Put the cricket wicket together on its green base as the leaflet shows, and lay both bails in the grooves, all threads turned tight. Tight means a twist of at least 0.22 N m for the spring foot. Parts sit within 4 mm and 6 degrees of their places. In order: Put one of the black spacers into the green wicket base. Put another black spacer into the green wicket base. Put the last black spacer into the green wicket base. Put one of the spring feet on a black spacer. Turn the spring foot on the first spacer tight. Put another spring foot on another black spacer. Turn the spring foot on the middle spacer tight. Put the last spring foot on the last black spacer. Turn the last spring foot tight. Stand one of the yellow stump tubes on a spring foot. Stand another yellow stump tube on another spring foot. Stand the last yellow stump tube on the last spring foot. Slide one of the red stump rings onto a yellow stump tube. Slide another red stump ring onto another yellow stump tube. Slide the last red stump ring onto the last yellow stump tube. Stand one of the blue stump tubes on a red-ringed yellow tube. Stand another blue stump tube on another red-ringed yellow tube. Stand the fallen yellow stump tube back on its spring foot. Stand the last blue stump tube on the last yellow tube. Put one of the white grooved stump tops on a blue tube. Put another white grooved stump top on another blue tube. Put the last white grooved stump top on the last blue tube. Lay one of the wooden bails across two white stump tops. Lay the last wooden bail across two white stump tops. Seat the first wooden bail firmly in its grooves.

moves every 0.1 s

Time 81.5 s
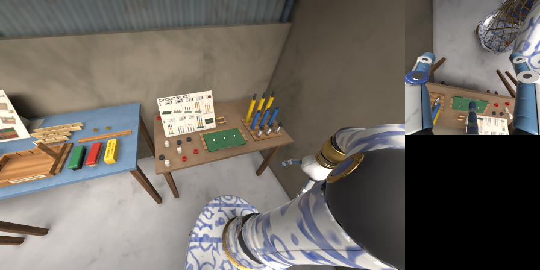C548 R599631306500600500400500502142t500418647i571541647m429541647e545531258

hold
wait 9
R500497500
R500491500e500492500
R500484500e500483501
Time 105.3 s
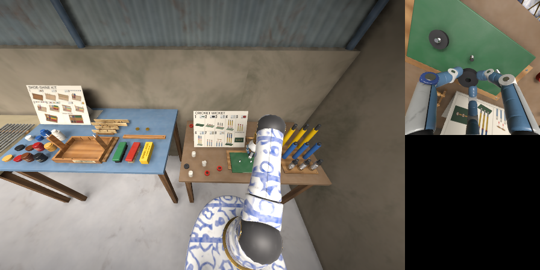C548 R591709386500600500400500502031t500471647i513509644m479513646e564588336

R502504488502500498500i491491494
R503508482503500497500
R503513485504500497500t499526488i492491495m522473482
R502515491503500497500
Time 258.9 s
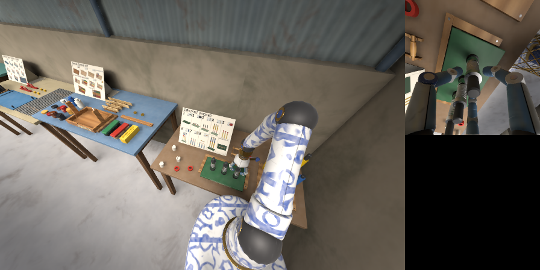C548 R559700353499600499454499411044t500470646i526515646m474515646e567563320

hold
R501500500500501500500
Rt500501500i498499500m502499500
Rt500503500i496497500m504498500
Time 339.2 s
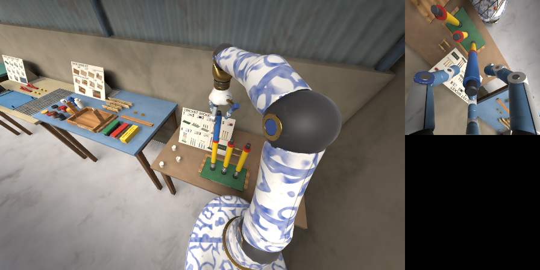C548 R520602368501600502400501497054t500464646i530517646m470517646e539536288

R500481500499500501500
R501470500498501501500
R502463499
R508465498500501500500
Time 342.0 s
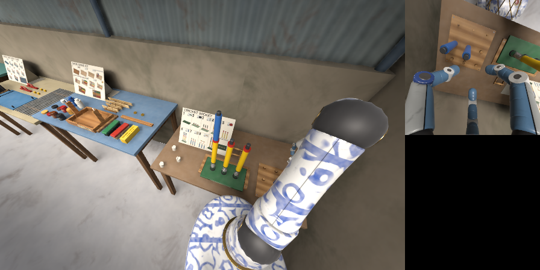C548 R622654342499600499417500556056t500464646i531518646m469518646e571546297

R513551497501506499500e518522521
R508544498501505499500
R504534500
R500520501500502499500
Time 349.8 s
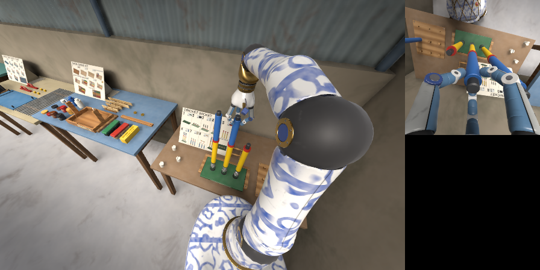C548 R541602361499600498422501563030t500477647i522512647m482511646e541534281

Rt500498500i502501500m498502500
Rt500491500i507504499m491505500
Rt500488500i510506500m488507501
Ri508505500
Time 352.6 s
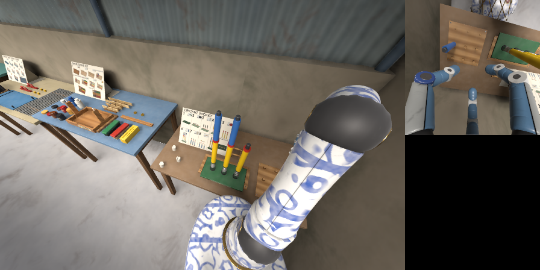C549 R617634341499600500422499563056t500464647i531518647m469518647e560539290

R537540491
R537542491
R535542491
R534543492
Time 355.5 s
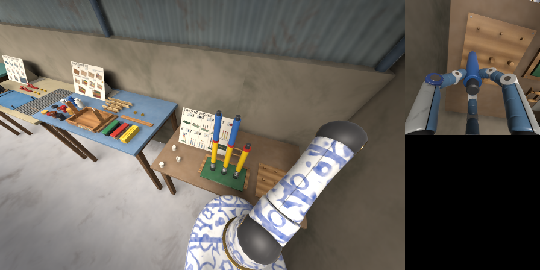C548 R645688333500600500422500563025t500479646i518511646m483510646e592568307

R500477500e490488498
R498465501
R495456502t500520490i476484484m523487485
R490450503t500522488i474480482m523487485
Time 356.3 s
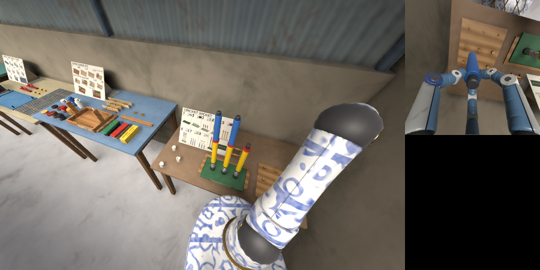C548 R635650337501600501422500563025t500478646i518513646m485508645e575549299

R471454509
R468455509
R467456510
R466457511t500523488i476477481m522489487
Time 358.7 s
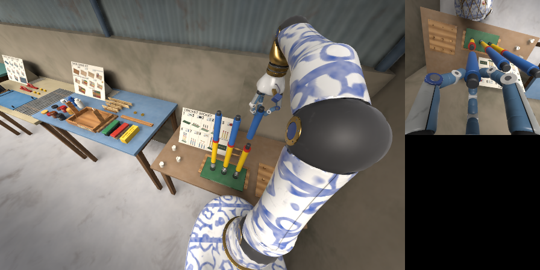C548 R561586359500600500422500563025t500478646i520511646m486509645e544534279

R500508486497500501500
R500511488497500501500t501524487i475476480m515490492
R500513495496500501500
R500513500
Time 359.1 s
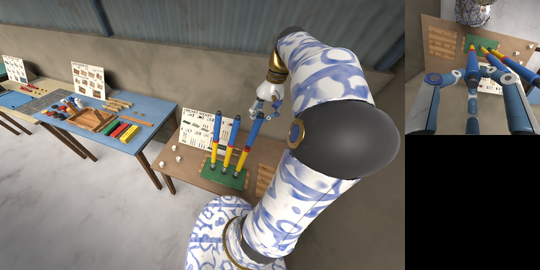C548 R561591355498600495422502563025t500478646i520511646m486509645e544533278

R501512501
R500514500
R500521500t501524487m513491493
R500525502t500523489i471485482m521487485
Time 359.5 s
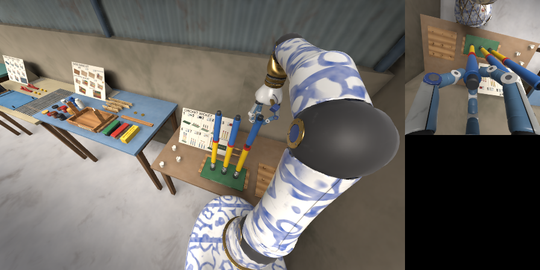C548 R561595355499600495422502563025t500477646i521508645m487509644e544533279

R501526504
hold
R500500498
Ri472483482m524486483
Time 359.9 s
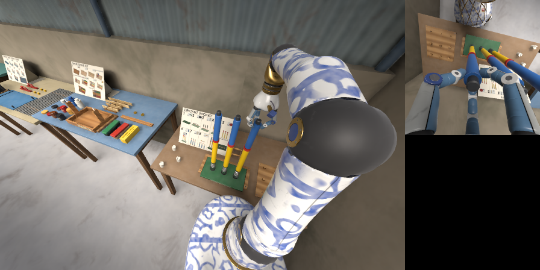C548 R561601355498600494422502563025t500478646i519511646m486509645e544533279

Ri473482483
R500497500
R500488500502500499500
R500476500
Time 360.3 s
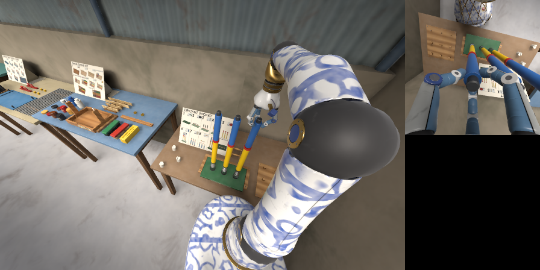C549 R561597355499600496422502563025t500478646i520510646m486509645e544533278

R500468501503500499500
R500466504
R500472509502500499500i473481482m524487483
R500482512502500499500
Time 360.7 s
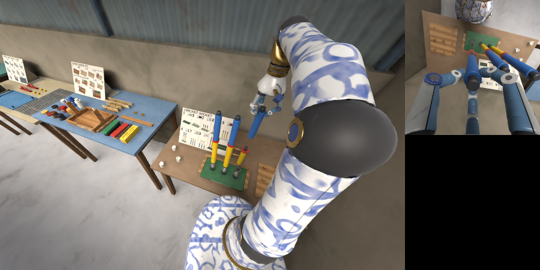C548 R561585357500600499422501563025t500478646i520510646m486509645e544533278

R500492509502500500500
hold
R501499500
hold
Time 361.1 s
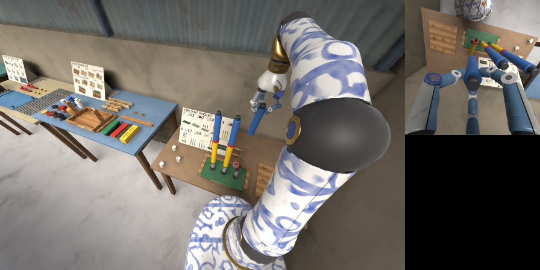C548 R561583359500600500422500563025t500478646i521510646m487509644e544534280

hold
R500500500
hold
Ri473481482m523488484
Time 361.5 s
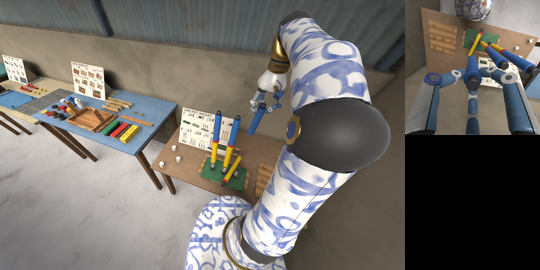C548 R561584359500600500422500563025t500478646i521510646m487509644e544534280

R500501500
R506509504499500500500
R513520510
R521532517498500500500
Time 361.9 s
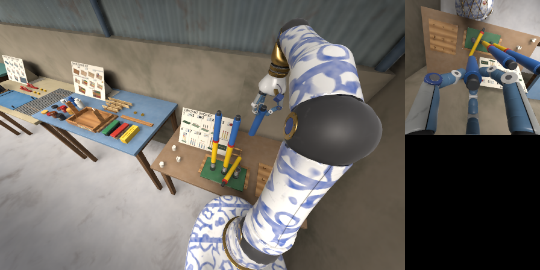C548 R564589362500600499422501563025t500478646i521509646m487509644e545534282

R525540520
R528544522499500501500
R528544521499500501500e508514531
R529545521499500500500
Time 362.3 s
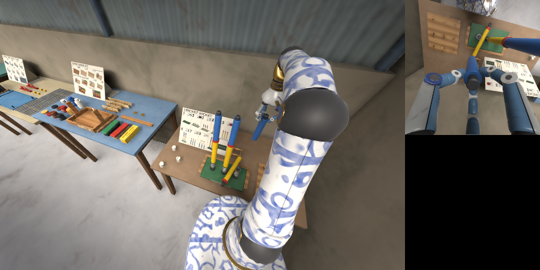C548 R576608371498600496422501563025t500478646i521509646m487509644e549539295

R528545522499500500500
R529545522499500500500
R529545523499500500500
R529545523
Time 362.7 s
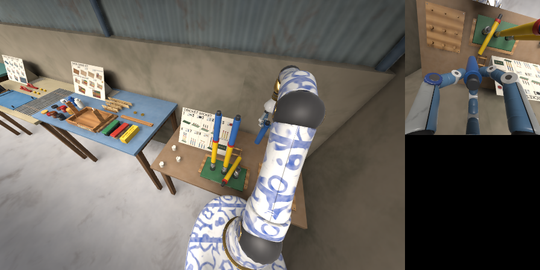C548 R588627380498600493422503562025t500478646i521509646m488509644e555549309

R529546522499500500500
R528546521
R527546521499500500500i472481481m522487485
R525548519
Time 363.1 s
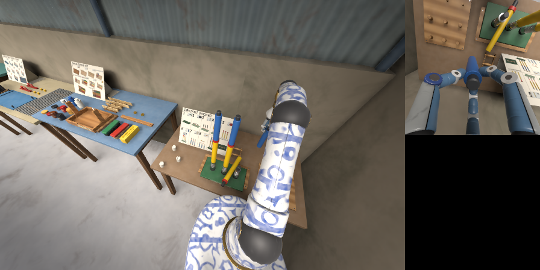C548 R600647388497599490422504562025t500478646i522509646m488509644e564564322

R521551517499500500500
R517553514
R513554511500500500500
R509552507500500500500
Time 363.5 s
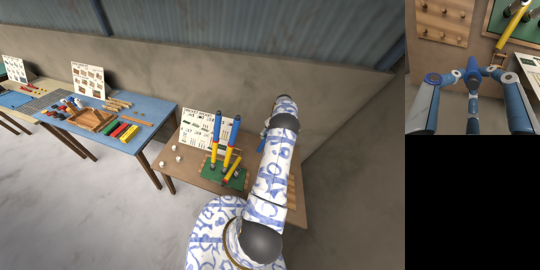C548 R606670393496599488422504562025t500478646i522509646m488509644e571582331

R505549505499500500500m521487486
R502538503
R500527501
R500514500
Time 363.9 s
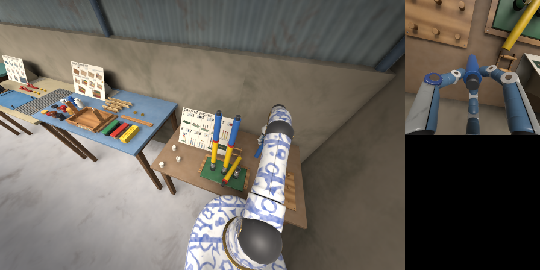C548 R607684394496599487422505562025t500477646i522508646m488509644e573593335

hold
hold
hold
R499505500501500499500m519487487
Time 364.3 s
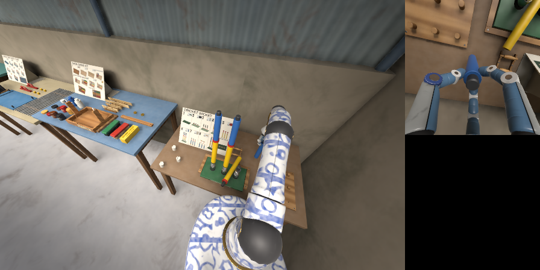C548 R607685394496599488422505562025t500477646i522508646m488509644e573594335

R498511499501500498500
R498511499
R499507500
R500506500
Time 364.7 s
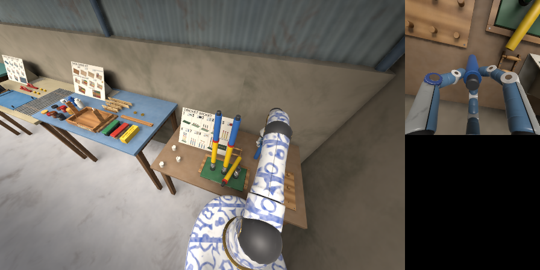C548 R607689394498599488422506562025t500477646i522508646m488509644e573594335

R499506500
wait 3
Rt500518492i477485487m514489491
Rt500506498i492495497m505496498
R500500499t500499500i501500500m500501500
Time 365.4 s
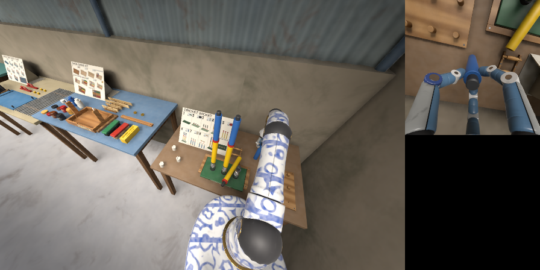C548 R606690394498599488422506562026t500477647i522508646m488509644e573595335

Rt500499500i501501500m499501500
Rt500499500i501501500m498501500
Rt500498500i501501500m498501500
Rt500495499i504503499m493504500
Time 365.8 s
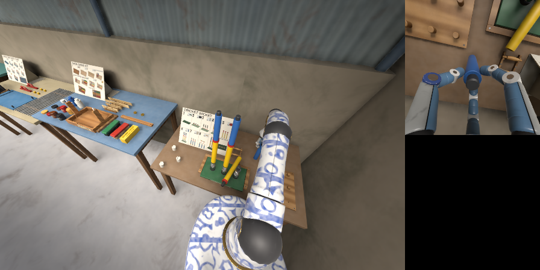C548 R606690394498599488422506562031t500474647i525510647m486511644e573595335

Rt500488499i508507499m485507501
Rt500485500i512510500m481509502
Rt500490501i508508501
Rt500495500m491504501
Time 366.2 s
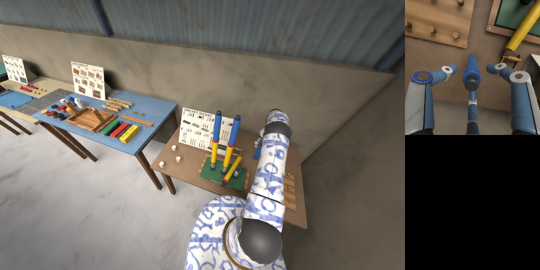C548 R606690394498599488422506562062t500460647i535519647m468519646e573595335

Rt500499500
Rm498501500
hold
hold
R500499500
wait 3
R500495500t500497500i503502500m497501500
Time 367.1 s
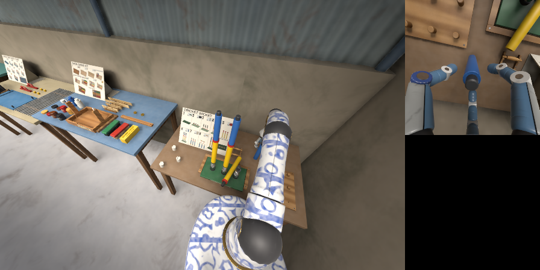C548 R606690394498599488422506562065t500459647i535520647m465521646e573595335

R500488500
R500479500m497501500
R499473500
R496469497500503500500
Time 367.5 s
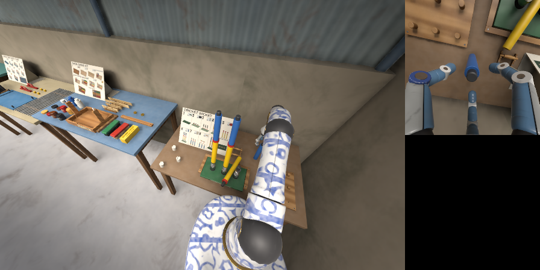C548 R606683394498599489422506562071t500456647i538522647m462521646e572590334

R491470494500506501500
R484476490501510501500
R478485487501513501500e483469491
R474492484501515502500e481471491
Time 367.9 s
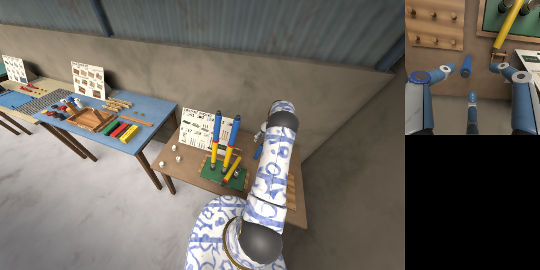C548 R600673390496599491431504572071t500456647i538522647m462522646e567577330

R472496483501516502500e483473490
R471498482501518502500
R470498482501518502500
R470499483501518502500
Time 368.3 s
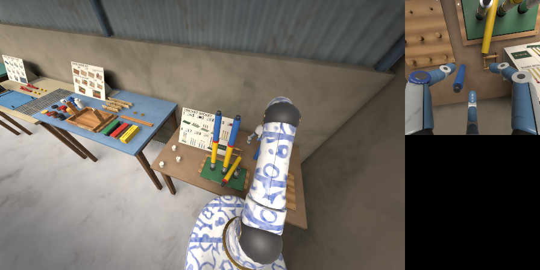C548 R588672383492600495451501587071t500456647i538522647m462522646e560566325

R472501484502518502500
R476508487502518502500
R480517491501519503500
R485525496501518503500
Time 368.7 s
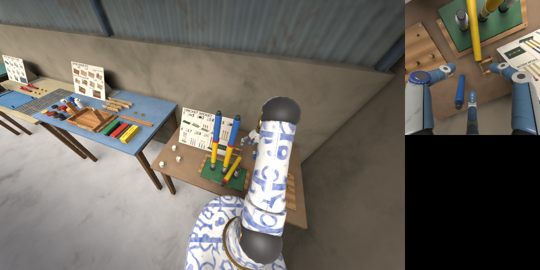C548 R577675378488599500477497597071t500456647i538522647m462522646e555560322

R489530500502517502500
R491533501502516501500
R491536502502516501500
R491538501501513502500
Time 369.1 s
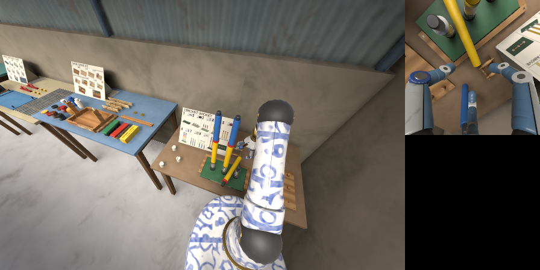C548 R573689378487599505501495600071t500456647i538522647m462522646e555566327

R492538500501509501500
R493534499501505500500
R494528499501502500500
R496519499
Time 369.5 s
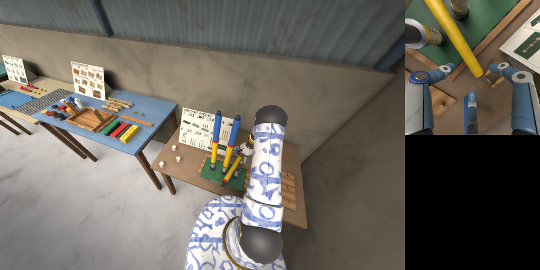C548 R570704378487599507511494599071t500456647i538522647m462522646e557574332

R498512499
R499506500
hold
hold
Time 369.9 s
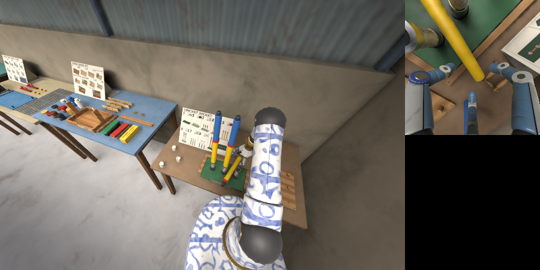C548 R569707378486599508511494599071t500456647i538522647m462522646e558577333

hold
R500501499
R500504499
R499508498
R498511498
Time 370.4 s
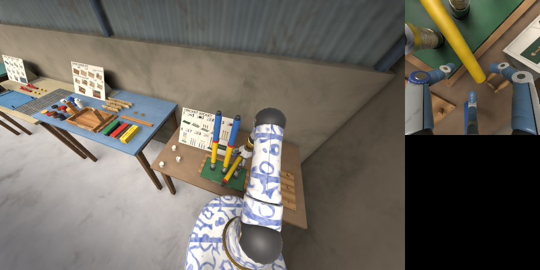C548 R569710377486599508511494599071t500456647i538522647m462522646e559578333

R498514498
R499515498
R499516498
R500515500
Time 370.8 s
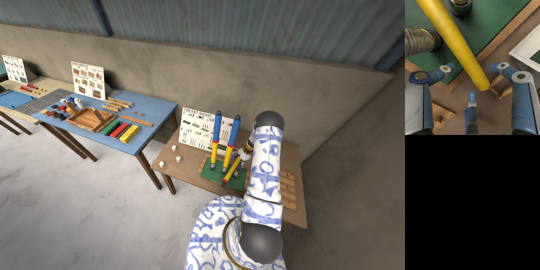C548 R568716376486599508510494599071t500456647i538522647m462522646e560582335

R500514500500499500500
R500512500
R500509499
R500505500
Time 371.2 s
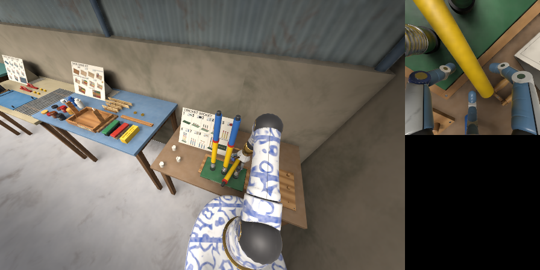C549 R568721376486599507510494599071t500456647i538522647m462522646e561586336

hold
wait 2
Rt500505500i495497500m504498500
hold
Rt500505500m504498500
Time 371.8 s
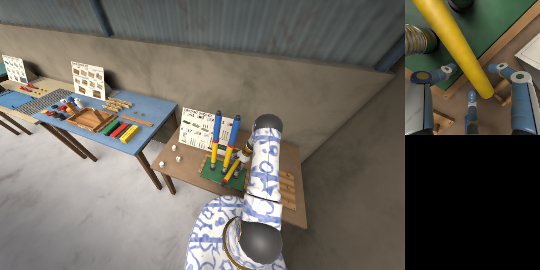C548 R568721376486599507510494599065t500460647i535520647m464520646e562587336

Rt500505500i495497500m504498500
Rt500505500i495497500m504498500
Rt500505500i495497500m504498500
Rt500505500i495497500m504498500
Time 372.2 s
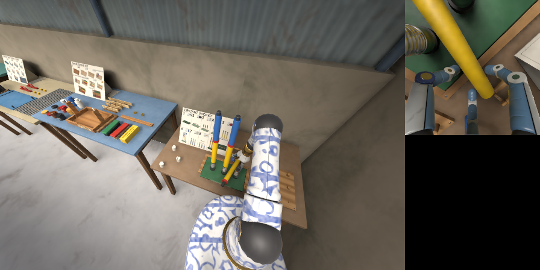C548 R568721376486599507510494599054t500466647i529517647m468518646e562587336

Rt500505500i495497500m504498500
Rt500505500i495497500m504498500
Rt500505500i495497499m504498500
Rt500499500i499500499m504498500
Rt500499500m504498500
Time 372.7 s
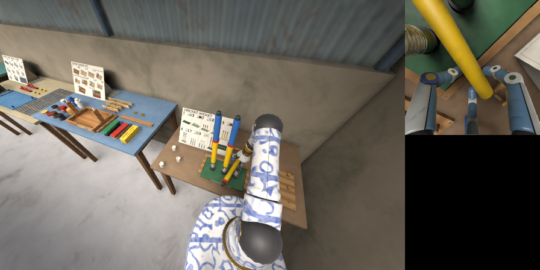C548 R568721376486599507510494599045t500471647i526515647m473516647e562587336

Rm504498500
Rm505498500
Ri499500500m505497500
Rm505497500
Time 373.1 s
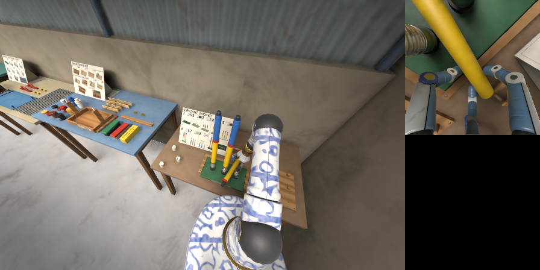C548 R568721376486599507510494599044t500469647i527516647m476513647e562587336

Ri499500500m506497500
Rm506497500
Rm507497499
Rm508497499
